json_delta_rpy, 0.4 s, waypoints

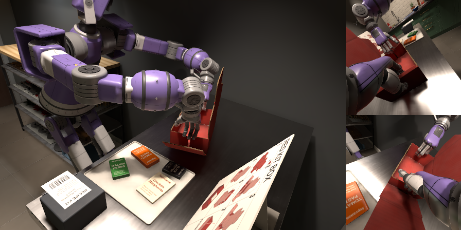R 578 -97 73, 0 -31 -95, -11 95 -30, 0, tips 64 95 80, 23 80 105, 4 84 111, -13 78 106. L 532 163 54, 2 -8 -100, -18 98 -8, 7, tips 16 -41 122, 25 -63 125, 7 -63 125, -10 -43 57. Base. Camera 818 -703 558, -37 78 -50, 89 46 5

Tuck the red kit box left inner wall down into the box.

{"right": {"position": {"x": -1.9, "y": -3.6, "z": -13.4}, "rotation": {"roll": -2.4, "pitch": 1.1, "yaw": -0.3}, "thumb": {"thumb_x": 0.4, "thumb_y": 0.6, "thumb_z": -0.7}, "index": {"index_x": 0.9, "index_y": 2.8, "index_z": 1.8}, "ring": {"ring_x": -1.5, "ring_y": 3.7, "ring_z": 1.4}}, "left": {"position": {"x": 5.7, "y": -1.7, "z": -27.5}, "rotation": {"roll": 2.6, "pitch": 0.8, "yaw": -0.7}, "grip": 0.00, "thumb": {"thumb_x": 0.5, "thumb_y": -5.7, "thumb_z": -1.7}, "index": {"index_x": -1.6, "index_y": 4.8, "index_z": -1.3}, "middle": {"middle_x": -0.4, "middle_y": 4.9, "middle_z": -1.7}, "ring": {"ring_x": 0.0, "ring_y": 0.2, "ring_z": -1.6}}, "base": {"forward": 0.2, "left": 0.4, "turn_left": 0.0}}
